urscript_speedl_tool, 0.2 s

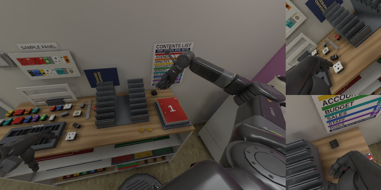R 101 371 501, -68 70 -24, 32 57 75, 13, tips 15 33 125, 21 61 125, 4 60 126, -13 61 122, -27 64 109. L -393 435 134, 0 100 0, 8 0 -100, 96, tips 15 12 123, 21 -106 124, 4 -106 125, -13 -107 122, -28 -104 102. Base. Camera 578, 0 67 74, 100 -1 0

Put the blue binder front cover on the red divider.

speedl(in_tool([0.236, -0.090, 0.075, -0.42, -0.42, -0.61]), a=5) # right
rq_move(219) # right
set_thumb([0.000, 0.000, 0.000]) # right
set_index([0.000, 0.000, 0.000]) # right
set_middle([0.000, 0.000, 0.000]) # right
set_ring([0.000, 0.000, 0.000]) # right
set_little([0.000, 0.000, 0.000]) # right
speedl(in_tool([-0.003, -0.001, 0.001, 0.00, 0.00, 0.00]), a=5) # left
rq_move(0) # left
set_thumb([0.000, 0.000, 0.000]) # left
set_index([0.000, 0.000, 0.000]) # left
set_middle([0.000, 0.000, 0.000]) # left
set_ring([0.000, 0.000, 0.000]) # left
set_little([0.000, 0.000, 0.000]) # left
set_base([0.000, 0.000, 0.00])
